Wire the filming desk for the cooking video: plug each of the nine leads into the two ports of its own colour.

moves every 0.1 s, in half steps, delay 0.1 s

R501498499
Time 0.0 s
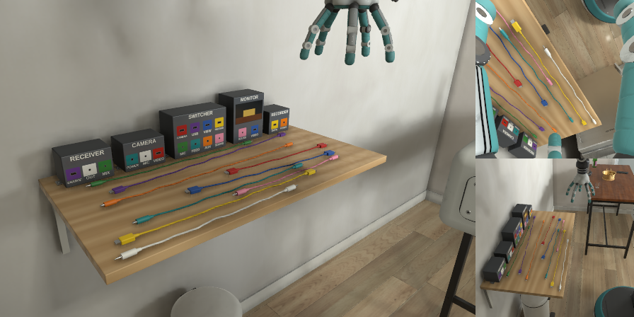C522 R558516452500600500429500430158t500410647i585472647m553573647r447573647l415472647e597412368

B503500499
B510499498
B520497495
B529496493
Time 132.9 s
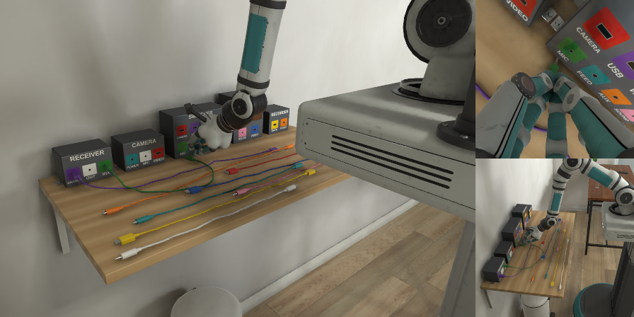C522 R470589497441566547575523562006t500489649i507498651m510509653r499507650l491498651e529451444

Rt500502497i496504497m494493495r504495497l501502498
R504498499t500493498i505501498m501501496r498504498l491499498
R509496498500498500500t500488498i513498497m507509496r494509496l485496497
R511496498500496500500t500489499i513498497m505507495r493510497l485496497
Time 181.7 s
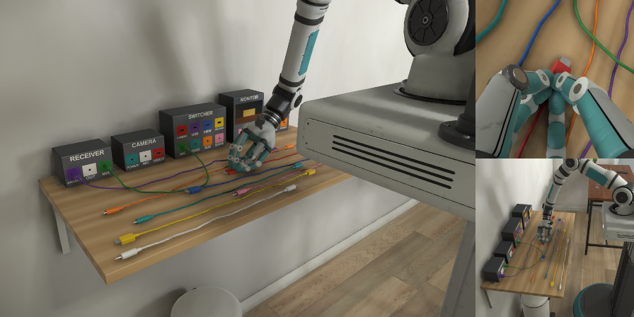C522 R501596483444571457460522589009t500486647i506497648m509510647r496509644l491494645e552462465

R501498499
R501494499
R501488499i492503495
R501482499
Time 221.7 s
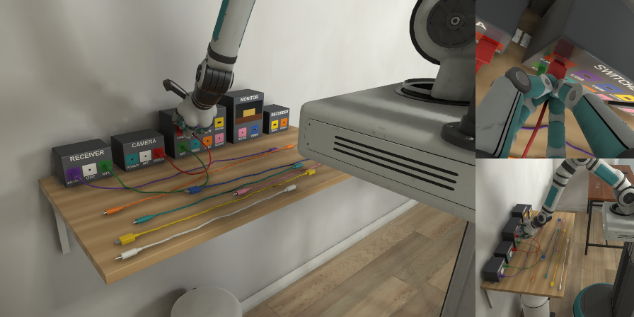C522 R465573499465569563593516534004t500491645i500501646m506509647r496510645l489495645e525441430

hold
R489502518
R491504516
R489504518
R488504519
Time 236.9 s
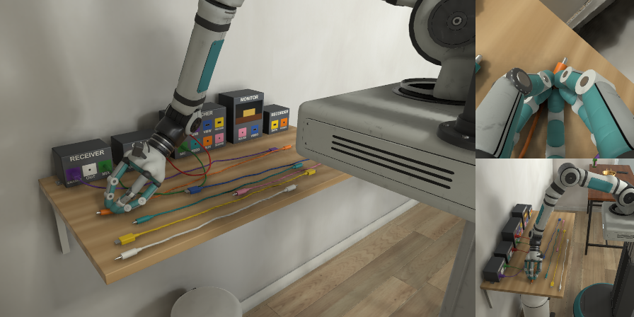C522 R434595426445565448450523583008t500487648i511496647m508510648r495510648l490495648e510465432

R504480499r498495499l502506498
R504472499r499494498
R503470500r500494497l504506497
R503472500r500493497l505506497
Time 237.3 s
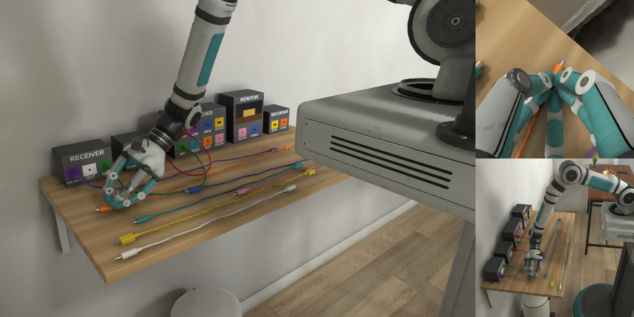C522 R434591426445565448449523583008t500488648i511497647m507510648r493510649l488496648e511461432

R503476500r500493496l505506496
Rr501492496l506506496
hold
Rr501492496l506506496
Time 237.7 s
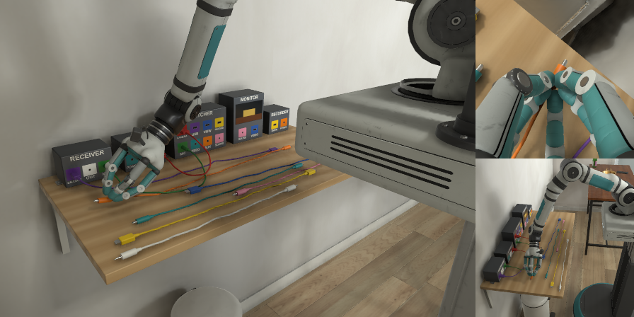C522 R434587426445565448450523583008t500488648i511497647m507510648r493510648l489496648e512458431

Rr501491495l507506495
R504496499t500504499i496501499m497496499r501495497l505503497
R507490496t500507499i493502501m495493501r501497498l503502498
R513484494501504499500i493502502m495493501r501498499l502501499
R525480489501506499500t500508498i491503499m494491498r501498499
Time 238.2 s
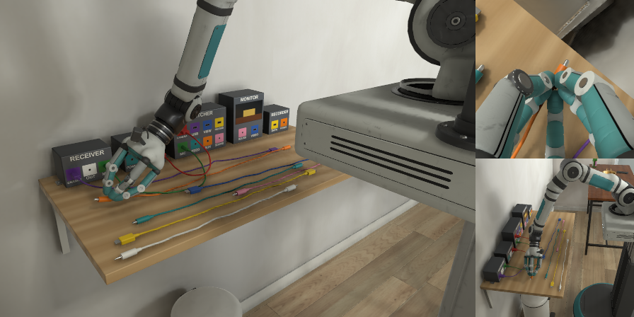C522 R434587425445565448449523583007t500489648i510497649m507509649r493510647l489496648e512457431

R534476484503510497500t500510499i490503497m494491496
R545472479503512497500t500510498m494491496
R551472473504514496500t500510495i489503495m494489494r504493496l508502496
R553474472503516495500t500507494i489503495
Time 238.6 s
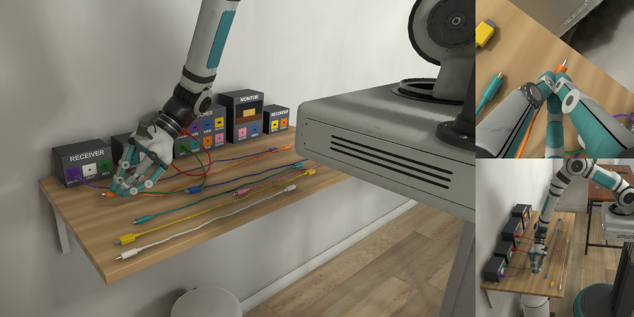C522 R440582422442567453456522587006t500491651i509499651m505510652r492511648l488497648e516449427

R554478471503516495500t500508493i487503494m493487493r506492495l510503495
R557480471503516495500t500519486i470508481m483473480r514480484l524508483
R558480469503516495500t500529478i457513465m475462464r522470470l536512469
R557480468502516496500t500532475i453514458m473459457r523467464l539513463
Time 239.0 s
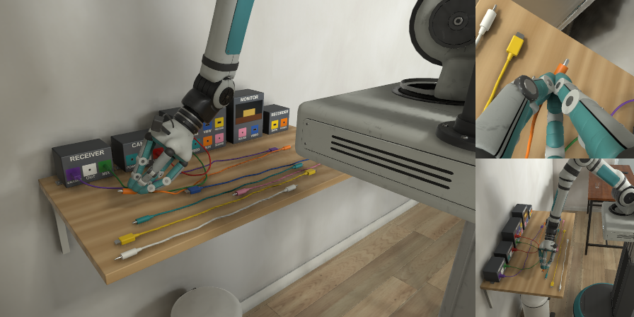C522 R452577417440571463468521592004t500492648i507499651m504509651r493510648l489496648e522438421

R554482468502514496500l538514464
R546486473502510496500t500530476
R535490479502508496500m474460458
R523492487
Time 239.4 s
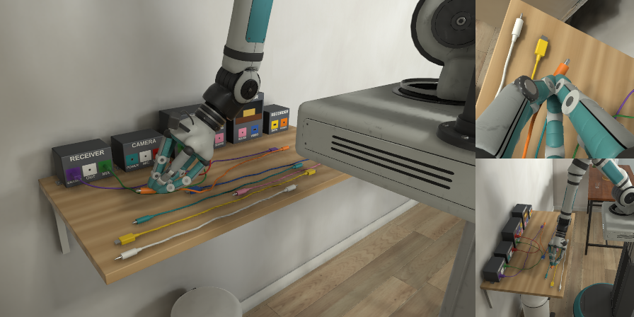C522 R463574411439573470478521595001t500494647i507500650m503508651r494509647l490495647e528431415

R513494491
hold
R504498499
hold
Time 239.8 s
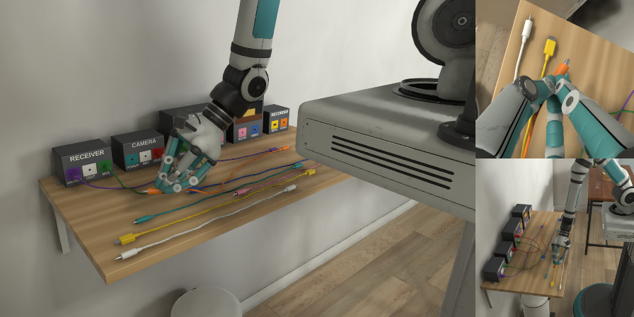C522 R466573409439574472480520596001t500494647i507500650m503508651r494509647l490495647e529429414

hold
R511498506
R520498517
R534498532500502500500
R546498542500504500500
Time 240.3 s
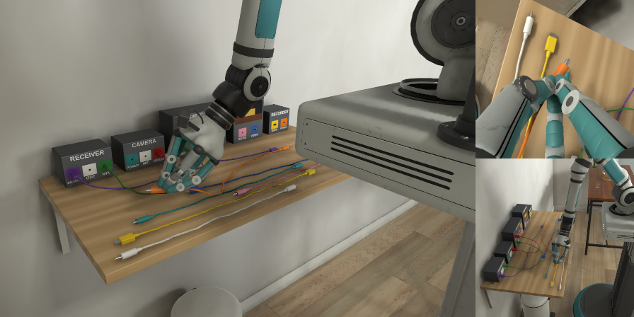C522 R468573410439574472480520596001t500494647i507500650m503508651r494509647l490495647e530429415

R556498557500508500500
R565500568499512499500
R569502575497518497500
R565502579497524497500
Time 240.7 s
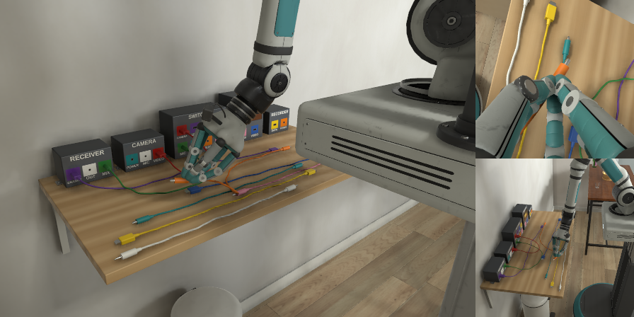C522 R479573422438574475486521597001t500494647i507500650m503508651r494509647l490495647e537428423

R559502579498528494500
R556502578498530494500
R551502575496532496500
R544504573496534496500
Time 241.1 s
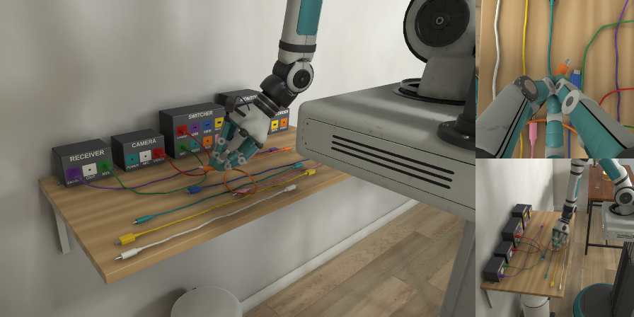C522 R491574440436576485506524597001t500494647i507500650m503508651r494509647l490495647e546427431

R537506574496538496500
R531506577495540494500
R526506578495540494500
R521506581495540497500
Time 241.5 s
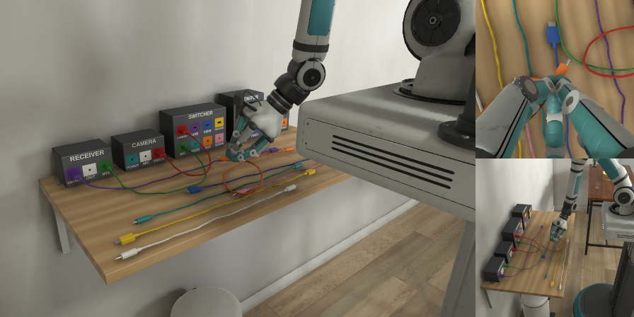C522 R499576457437578500533527590001t500494647i507500650m503508651r494509647l490495647e551428436

R515508583495542497500
R506510585493544498500
R496512583493542498500
R489514584493540498500
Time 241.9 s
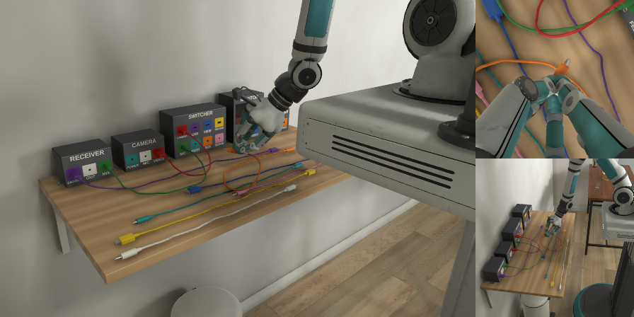C522 R502578476441580515560530574001t500494647i507500650m503508651r494509647l490495647e553431440

R479516585493538498500
R471518585494536500500
R463518581497528500500
R460516573497520500500
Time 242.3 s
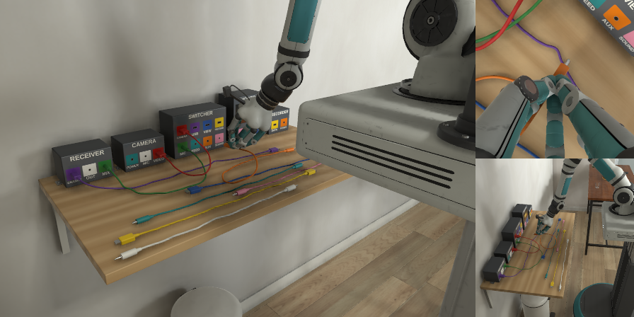C522 R497582495448581526578533552001t500494647i507500650m503508651r494509647l490495647e548437445

R462514560499514499500
R468512545500508500500
R476508530
R485504519
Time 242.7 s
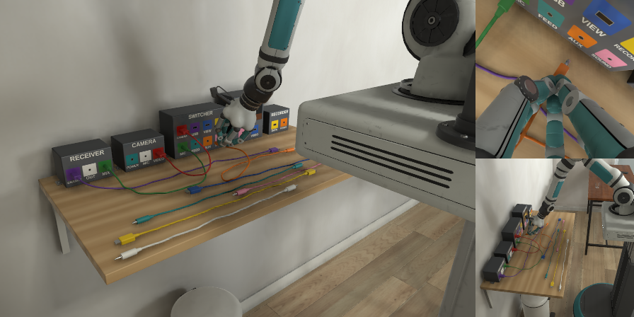C522 R489586509452582530584534542001t500494647i507500650m503508651r494509647l490495647e543444449

R492500512
R495500507
hold
R500498500
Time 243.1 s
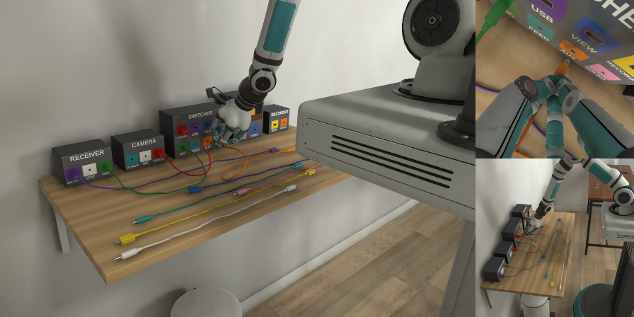C522 R486587512452582530584534542001t500494647i507500650m503508651r494509647l490495647e542446450

hold
hold
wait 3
R503500497
hold
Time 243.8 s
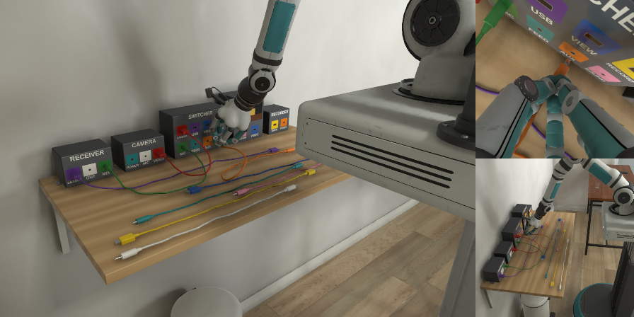C522 R485587512452582530584534543001t500494647i507500650m503508651r494509647l490495647e542447450

hold
hold
hold
R496496504506500495500
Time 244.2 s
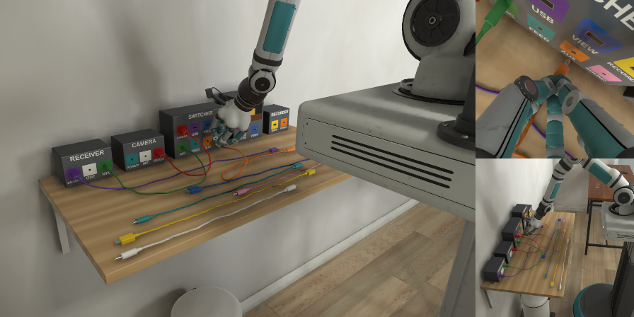C522 R486587512452582530584534543001t500494647i507500650m503508651r494509647l490495647e542447450

R490494506512500489500
R493496504508500491500
hold
R500498503
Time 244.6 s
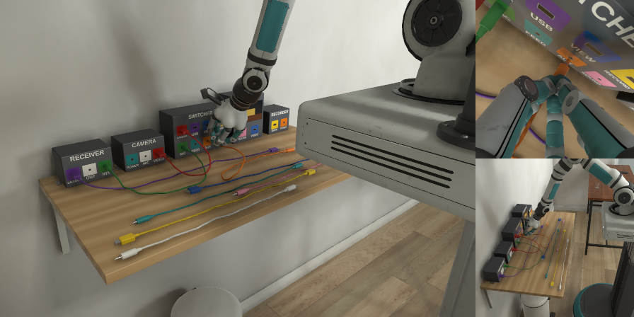C522 R484587513456583535586527544001t500494647i507500650m503508651r494509647l490495647e540446449

R498498504
R497498505
R497498505
hold
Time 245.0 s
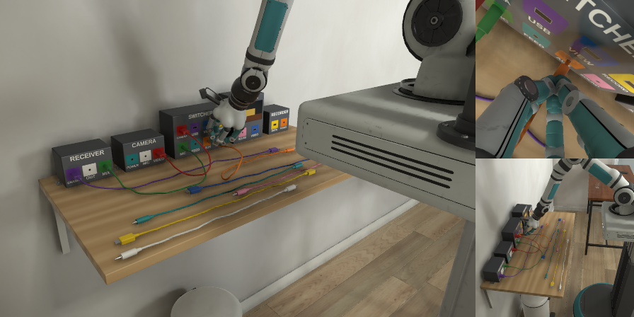C522 R483587514456583535586527544001t500494647i506500650m502508651r493509647l490495647e539447449

R498498504501500501500
hold
hold
hold
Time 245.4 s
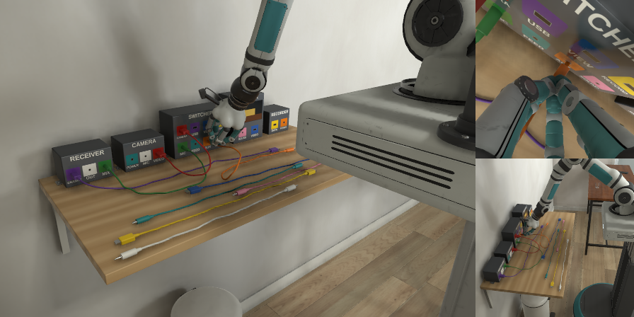C522 R483587514456583535585527544001t500495647i506500650m502508651r493509647l490495647e539447449

hold
hold
hold
hold
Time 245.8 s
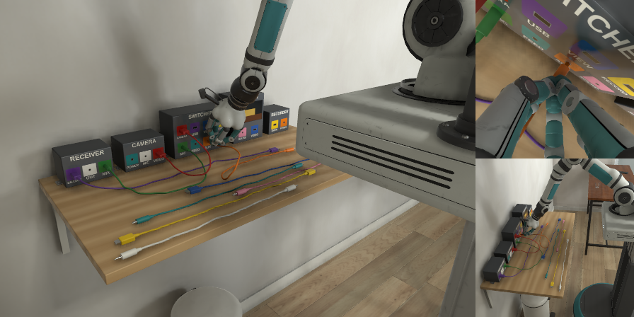C522 R483587514456583535585527544001t500495647i506501650m502509651r493509647l490495647e539447449

hold
hold
R501498507
R499498511t500535467i446515440m470453439r528463449l544518447
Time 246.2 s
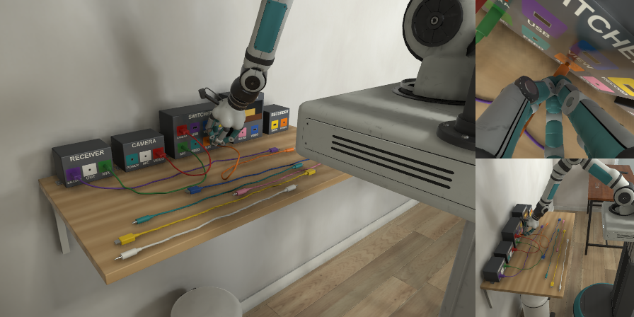C522 R483587514456583535585527544001t500495646i506501650m502509651r493509647l490495647e539447449

R496498514t500537464i445515435m469452434r529462445l546518443
R492498515i445515434r529462444
R492498518r530462444l545520442
R490498519m471452434
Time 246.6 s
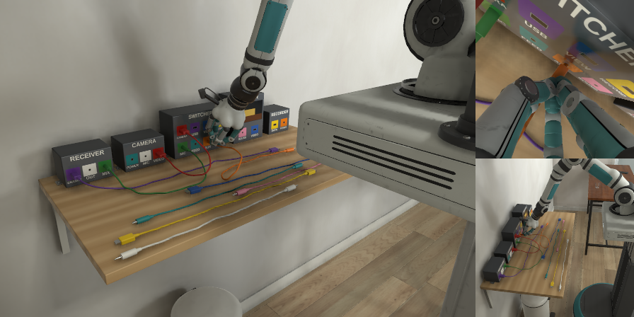C522 R483587515456583534585527545000t500496646i506502650m500508650r492508647l490494647e539448450

hold
hold
hold
hold
